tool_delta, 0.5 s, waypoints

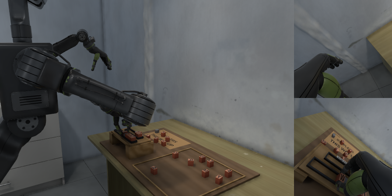R -110 367 1011, 7 100 6, 84 -9 53, 8, tips 16 31 124, 15 63 125, 6 45 63, -10 43 56, -22 41 51. L -282 108 1430, -1 100 0, -81 -1 -59, 96, tips 15 12 123, 21 -106 124, 4 -106 125, -13 -107 122, -28 -104 102. Base. Camera 462, 0 20 98, 100 1 0

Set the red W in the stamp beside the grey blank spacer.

R500500491500500500510t500492500i500507500m500498503r500498503l500499502 L500500500500500500500
